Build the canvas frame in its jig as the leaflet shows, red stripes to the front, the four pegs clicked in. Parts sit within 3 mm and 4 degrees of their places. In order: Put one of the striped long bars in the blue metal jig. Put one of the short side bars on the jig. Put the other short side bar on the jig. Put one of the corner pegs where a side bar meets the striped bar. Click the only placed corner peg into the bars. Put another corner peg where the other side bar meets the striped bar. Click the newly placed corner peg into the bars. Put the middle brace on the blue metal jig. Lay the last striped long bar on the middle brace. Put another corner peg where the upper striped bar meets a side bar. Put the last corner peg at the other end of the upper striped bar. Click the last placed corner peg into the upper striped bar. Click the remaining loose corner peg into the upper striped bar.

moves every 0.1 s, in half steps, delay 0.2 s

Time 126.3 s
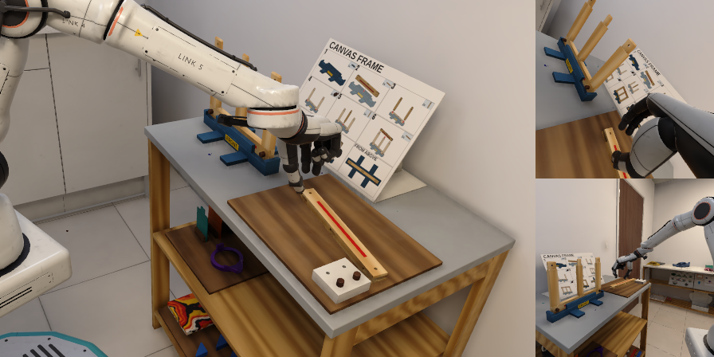C532 R538645480517598508549484586044t521534676i533600678m509600678r486557594l470556585e418555442

R567520429495556517500
R558516438496550508500
R546510448497540505500
R531506462497530502500
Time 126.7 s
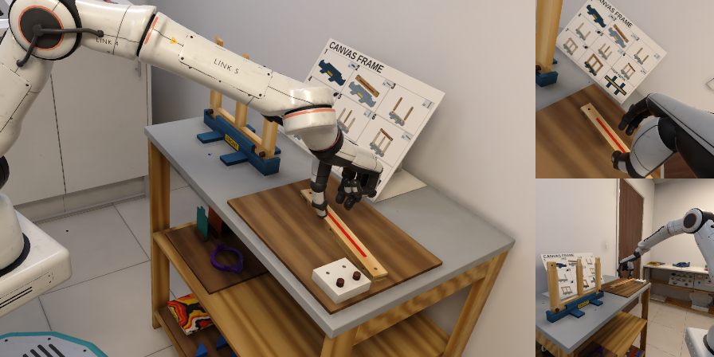C532 R553651464501600502581498559044t521534676i533600678m509600678r486557594l470556585e428561440

R520502477497520500500
hold
hold
hold
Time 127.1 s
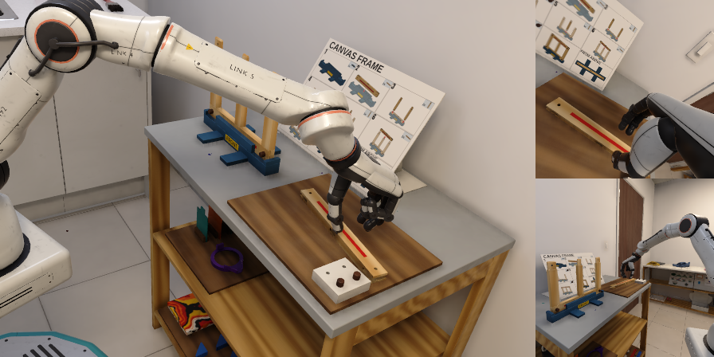C532 R559653457498600501591501541044t521534676i533600678m509600678r486557594l470556585e431563440

hold
hold
hold
hold
R497496502
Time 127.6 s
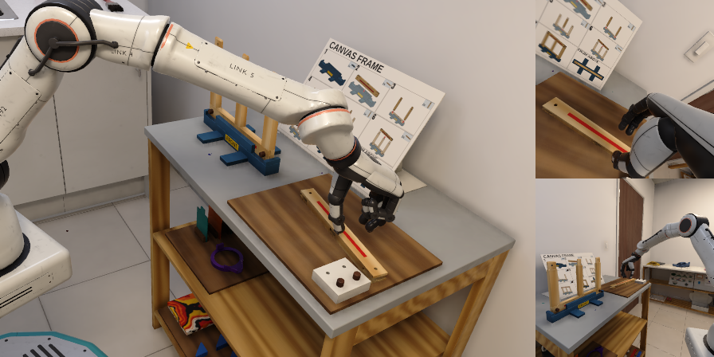C532 R559653457499600500591501541044t521534676i533600678m509600678r486557594l470556585e431563440

hold
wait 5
R499514498
R499530498
R499536498
